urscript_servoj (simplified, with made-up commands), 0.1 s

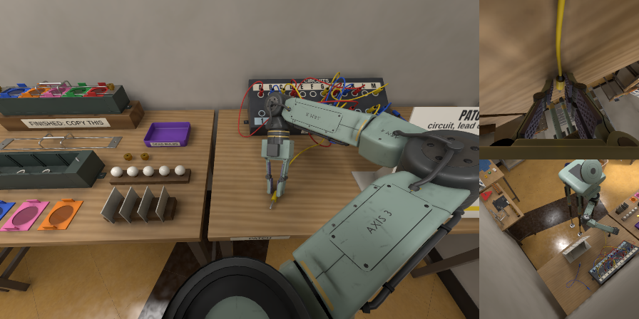R joints 66 107 -100 103 -49 109 68, 548 -122 845, -66 6 -75, -43 -85 31, 21. Torso joints 583. Base. Head -2 47. Camera 235 -2 1313, 68 -2 -73, -3 -100 0
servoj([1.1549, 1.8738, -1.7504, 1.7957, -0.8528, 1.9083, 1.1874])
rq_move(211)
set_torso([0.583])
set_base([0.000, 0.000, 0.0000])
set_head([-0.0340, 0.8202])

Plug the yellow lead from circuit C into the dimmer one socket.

servoj([1.1562, 1.8734, -1.7537, 1.7999, -0.8572, 1.9072, 1.1889])
rq_move(255)
set_base([0.000, 0.000, -0.0003])
